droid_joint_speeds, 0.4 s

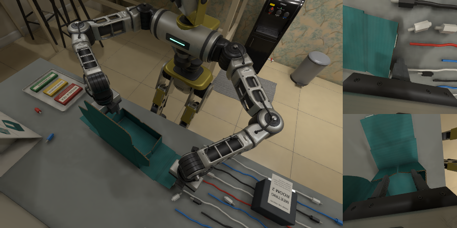R joints 88 24 -89 89 89 -91 -24, 467 -75 931, -1 0 -100, -100 2 1, 60. L joints 77 53 -84 84 83 -85 29, 497 317 867, 0 0 -100, 2 100 0, 0. Torso joints 390. Base. Camera 684 328 1579, -49 -26 -83, -57 82 8

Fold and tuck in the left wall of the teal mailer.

[0.00, 0.00, 0.00, 0.00, 0.00, 0.00, 0.00, 0.46, 0.11, -0.05, -0.07, 0.02, 0.08, -0.04, 0.07, 1.00, -0.002, 0.000, 0.000, 0.000]
